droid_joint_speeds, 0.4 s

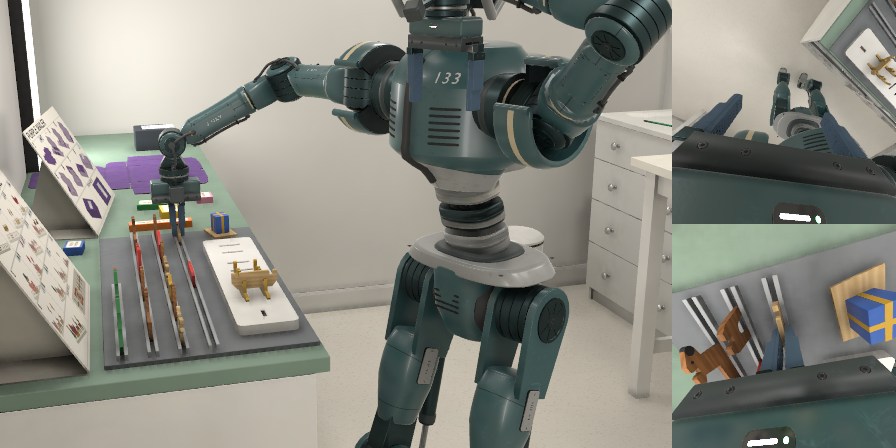R joints 94 99 -123 72 -81 63 85, 245 -683 37, 0 1 -100, -91 40 0, 5. L joints 135 49 -82 126 -40 104 -94, 237 166 431, 0 0 -100, 0 -100 0, 110. Torso joints 479. Base. Camera 1205 1122 620, -60 -75 -27, -78 62 -1

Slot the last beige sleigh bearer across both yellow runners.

[0.01, 0.06, 0.11, 0.05, -0.08, 0.11, 0.02, 1.00, 0.00, 0.00, 0.00, 0.00, 0.00, 0.00, 0.00, 0.00, 0.000, 0.000, 0.000, 0.000]
